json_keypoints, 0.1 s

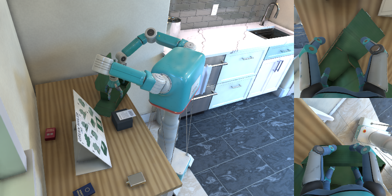R 487 -23 852, -2 0 -100, -85 53 1, 46, tips 0 -30 123, 29 0 123, 0 30 123, -29 0 123. L 385 221 908, 1 2 -100, -10 100 2, 109, tips 0 61 123, 61 0 123, 0 -61 123, -62 0 123. Base. Camera -376 1232 1870, 35 -71 -62, -87 -49 7
{"right": {"points": [488.6, -23.1, 971.6, 514.9, -40.3, 851.2, 458.6, -5.5, 852.1], "thumb": [0.0, -29.7, 123.3], "index": [29.1, 0.0, 123.1], "middle": [0.0, 29.9, 123.2], "ring": [-29.2, 0.0, 123.2]}, "left": {"points": [383.6, 218.9, 1028.2, 379.1, 285.7, 909.5, 391.7, 156.9, 907.1], "thumb": [0.0, 61.5, 123.1], "index": [61.3, 0.0, 123.1], "middle": [0.0, -61.3, 123.0], "ring": [-62.1, 0.0, 123.3]}, "base": [0.0, 0.0, 0.000]}

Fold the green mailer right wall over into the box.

{"right": {"points": [489.2, -23.1, 968.2, 515.9, -40.3, 847.8, 459.3, -5.4, 848.6], "thumb": [0.0, -30.2, 122.8], "index": [29.5, 0.0, 123.2], "middle": [0.0, 30.1, 123.0], "ring": [-29.5, 0.0, 123.3]}, "left": {"points": [378.6, 221.4, 1028.9, 368.4, 286.6, 909.4, 386.7, 157.8, 908.4], "thumb": [0.0, 62.1, 122.6], "index": [62.1, 0.0, 123.0], "middle": [0.0, -61.7, 122.9], "ring": [-62.4, 0.0, 122.9]}, "base": [0.3, 0.0, 0.000]}
